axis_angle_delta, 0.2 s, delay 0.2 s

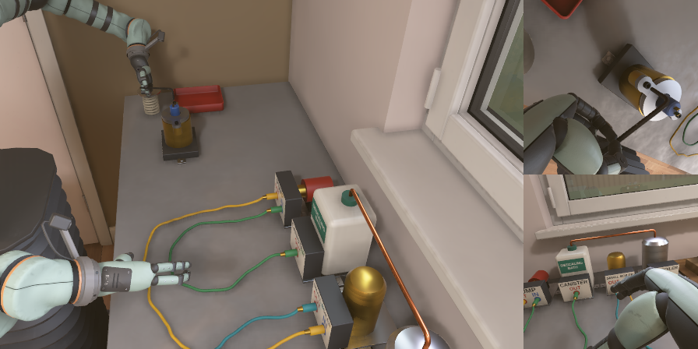R 383 -239 196, 36 70 -62, 89 -45 2, 81, tips 13 -10 103, 18 89 104, 3 90 105. L 361 430 156, -3 -100 -3, -5 -3 100, 0, tips 15 -31 90, 16 -43 92, 6 -38 52. Base. Camera 449 -720 751, 16 76 -63, 98 -21 1

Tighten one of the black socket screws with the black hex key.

right position: 0.0 0.0 0.0; rotation: 0.62 -0.79 0.00 0.1
left position: 0.1 0.0 0.5; rotation: -0.88 -0.29 -0.37 0.1; gripper: 0.0; thumb: 0.1 -0.8 -0.4; index: 0.2 0.7 -0.5; middle: 0.0 0.0 0.0
base: 0.0 0.0 0.0
